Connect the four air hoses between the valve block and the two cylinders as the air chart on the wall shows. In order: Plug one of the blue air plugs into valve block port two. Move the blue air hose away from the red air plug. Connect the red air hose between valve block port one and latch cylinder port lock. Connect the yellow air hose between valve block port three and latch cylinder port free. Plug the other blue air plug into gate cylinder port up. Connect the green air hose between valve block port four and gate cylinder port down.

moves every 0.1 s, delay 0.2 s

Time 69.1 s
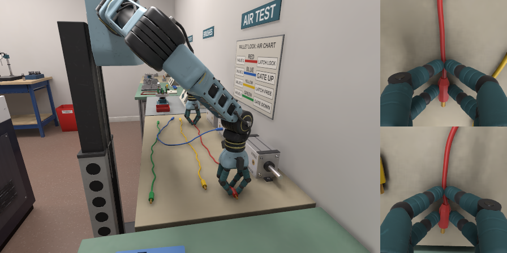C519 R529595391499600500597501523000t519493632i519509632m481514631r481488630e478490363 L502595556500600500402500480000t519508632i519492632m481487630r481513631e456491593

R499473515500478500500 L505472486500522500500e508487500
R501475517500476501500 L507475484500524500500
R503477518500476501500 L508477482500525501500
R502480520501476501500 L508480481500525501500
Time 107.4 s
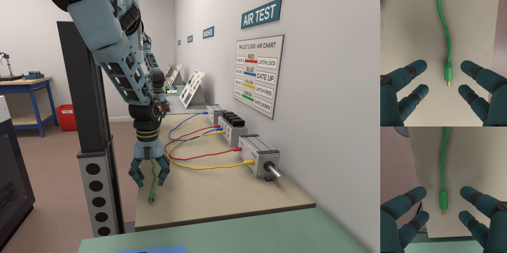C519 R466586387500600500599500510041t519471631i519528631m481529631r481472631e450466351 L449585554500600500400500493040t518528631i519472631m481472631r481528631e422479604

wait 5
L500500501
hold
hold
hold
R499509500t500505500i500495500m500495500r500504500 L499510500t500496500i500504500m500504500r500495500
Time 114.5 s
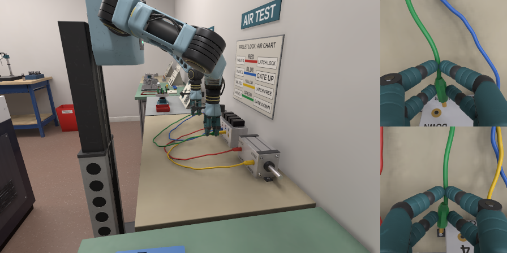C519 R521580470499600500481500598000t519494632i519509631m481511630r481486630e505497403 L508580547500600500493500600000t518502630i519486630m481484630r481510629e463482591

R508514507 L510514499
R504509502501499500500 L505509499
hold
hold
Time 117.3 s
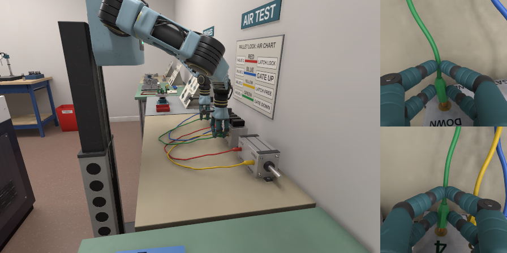C519 R530586477497600499475500597000t519496631i519508631m481511630r481486631e506499412 L518587547500600500499500600000t518502630i519485630m481484630r481510629e469486586

R508499501 L508500501
R509500501 L509500501
R509500501 L509500501
R510499501 L510499501
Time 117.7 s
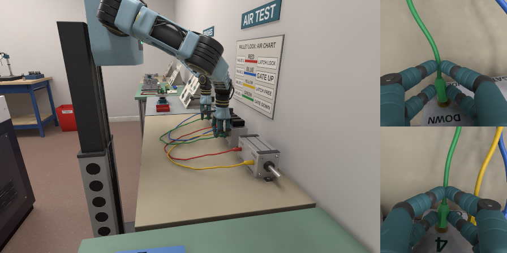C519 R531586477497600499475500597000t519496631i519508631m481511630r481486630e506499413 L520587548499600500499500600000t518502630i519485630m481484630r481510629e470487584

R511499501 L511500501
R513500502 L513500501
R513500502 L513500501
hold
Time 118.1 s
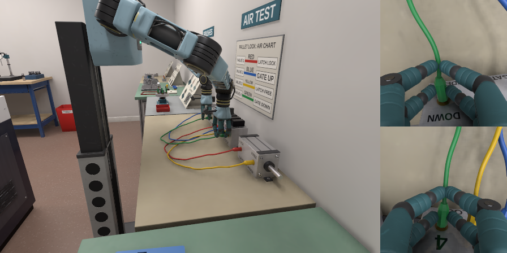C519 R532586477497600499475500597000t519496631i519508631m481511630r481486630e506499415 L521586548499600500500500600000t518502630i519485630m481484630r481510629e471487583

R508500501 L508500501
R506499500 L506500500
R503500500 L504500500
R501500500 L501500499
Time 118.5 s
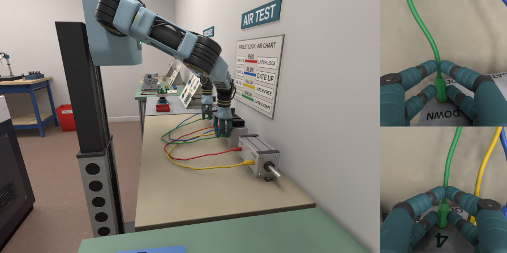C519 R533586477497600499475500597000t519496631i519508631m481511630r481486631e506499415 L521586548500600500499500600000t518502630i519485630m481484630r481510629e471487583

R499499499 L499500499
R497499499 L497500499
R496499498 L496500498
hold
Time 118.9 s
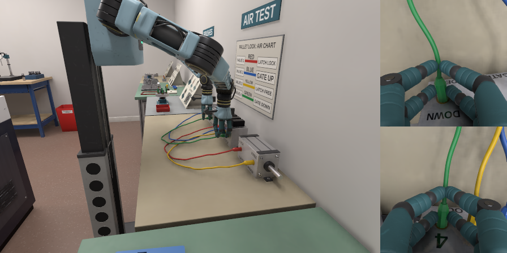C519 R533586477497600499475500597000t519496631i519508631m481511630r481486631e507499414 L521587548500600500499500600000t518502630i519485630m481484630r481510629e471487584

hold
hold
R497499499t500518489 L497499499m500526487
R498499499t500511493i500479488m500480490r500520490 L498499499t500491494i500520491m500520491r500482491
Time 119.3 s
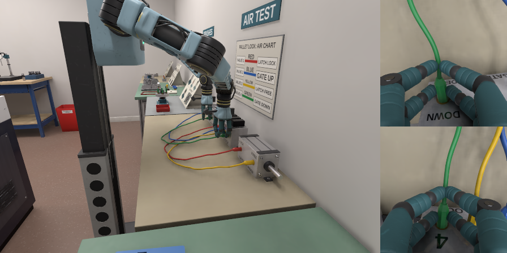C519 R533586477498600499475500597000t519496631i519508631m481511630r481486630e507499413 L521587548500600500499500600000t518502630i519485630m481484630r481510629e470487585

Rt500494498i500499496m500498497r500504497 Lt500508500i500504498m500505498r500499499
R498498499t500479500i500517499m500513500r500489500 L498498499t500523502i500490501m500491501r500515502
R497495499t500477501i500521501m500517501r500486501 L497495499t500525501i500485501m500488501r500518501
R496490499t500480501i500522501m500518501r500485501 L496491499t500521501i500483502m500486501r500519501e501494501
R493483498t500491501i500511501m500510501r500491501 L493483498t500509500i500491501m500492501r500510501e498489505
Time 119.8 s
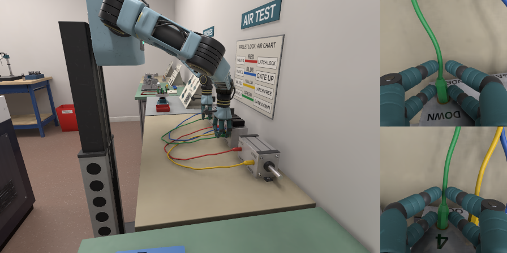C519 R532586477498600499475500597021t519480631i519518630m481519630r481479630e507499413 L521586548500600500499500600023t518520631i519480630m481479631r481519631e470486585

R489477497i500504500m500503500r500497500 L489476497t500502500m500497500r500503500
R480472496 L480471496
R471469494t500501500 L471469494
R461468493e502486480 L461468493
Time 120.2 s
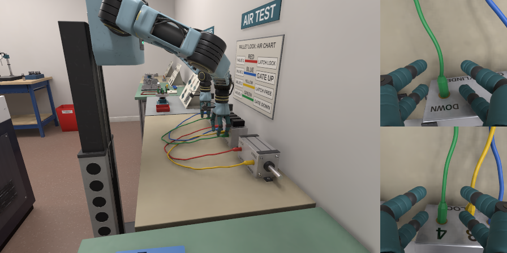C519 R529579476498600500475500597041t519471631i519528631m481529631r481471631e507496409 L517579547500600500499500600040t518528631i519472631m481472631r481529631e468482588

R455468491e501486480 L454469492
R453470491 L453470491
R455473491 L455473491
R464479493 L464479493
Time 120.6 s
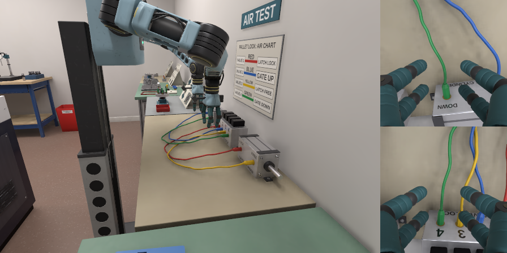C519 R517569475499600500475500597040t519472631i519528631m481528631r481471631e508492403 L506570545501600500499500600040t518528631i519472631m481472631r481529631e461478593

R474485495 L474485495
R485492497 L485491497
hold
hold
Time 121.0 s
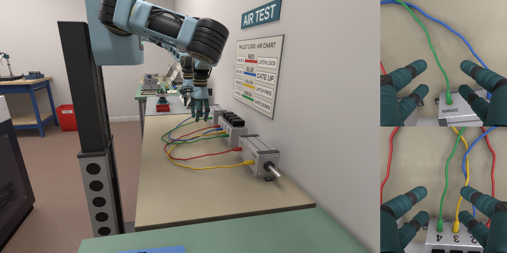C519 R506562473498600500475500597040t519472631i519528631m481528631r481471631e507490398 L494563543500600500499500600040t518528631i519472631m481472631r481529631e452475599

hold
hold
hold
hold
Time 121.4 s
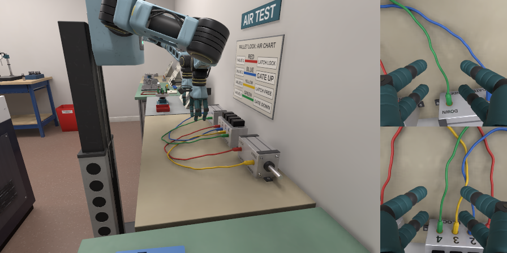C519 R505562473498600499475500597040t519472631i519528631m481528631r481471631e507490398 L494563543500600500499500600040t518528631i519472631m481472631r481529631e452475599

R498499499 L498500499
hold
hold
hold
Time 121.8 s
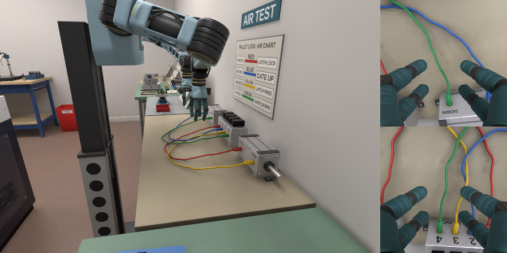C519 R505562473498600499475500597040t519472631i519528631m481528631r481471631e507490398 L493563543500600500499500600040t518528631i519472631m481472631r481529631e452475599

hold
L499499499
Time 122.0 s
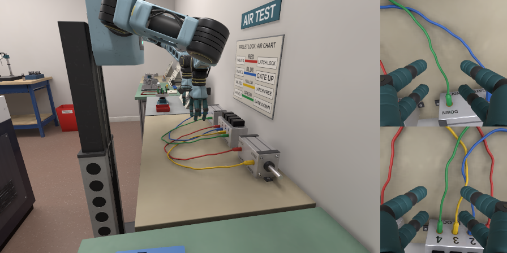C519 R505562472498600499475500597040t519472631i519528631m481528631r481471631e507490398 L493563543500600500499500600040t518528631i519472631m481472631r481529631e452475599

done
